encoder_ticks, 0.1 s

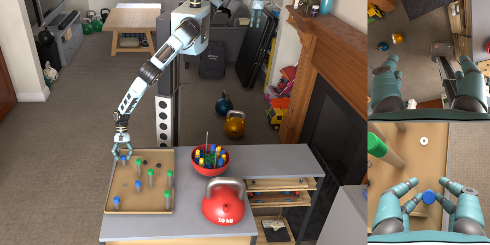R joints -41 54 -77 54 -62 -49 -50, -164 -575 68, 19 -45 -87, -92 -39 0, 38, tips 19 -27 131, 19 27 131, -19 20 132, -19 -20 133. L joints 150 67 -124 119 120 -99 138, 365 272 606, 0 0 -100, 0 -100 0, 112, tips 19 66 131, 19 -66 131, -19 -66 131, -19 66 131. Torso joints 871. Base. Camera 504 -1710 1158, -24 80 -56, 96 30 2
1578,2663,1170,2657,1342,1493,1479,38,19,-27,131,19,27,131,-19,20,132,-19,-20,133,3756,2805,634,3407,3408,920,3622,112,19,66,131,19,-66,131,-19,-66,131,-19,66,131,871,0,0,2048

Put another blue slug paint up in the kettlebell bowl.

1579,2660,1170,2652,1341,1495,1480,38,19,-27,131,19,27,131,-19,7,128,-19,-7,128,3756,2805,634,3407,3408,920,3622,112,19,66,131,19,-66,131,-19,-66,131,-19,66,131,871,0,0,2048
